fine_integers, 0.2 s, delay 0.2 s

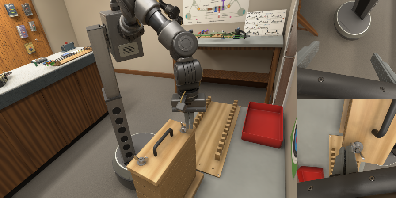R 101 -790 342, 0 0 -100, -87 50 0, 1. L 501 216 344, -44 -30 -85, -57 82 0, 110. Base. Camera -154 -1273 785, 21 84 -50, 94 -32 -14
10085,-78974,34215,-15752,27152,37,139,50097,21580,34447,7698,-24785,2216,11000,0,0,0

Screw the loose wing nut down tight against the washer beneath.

8815,-76902,35051,-15758,27180,-26,3000,50053,21604,34482,7692,-24789,2226,11000,-11,0,-13
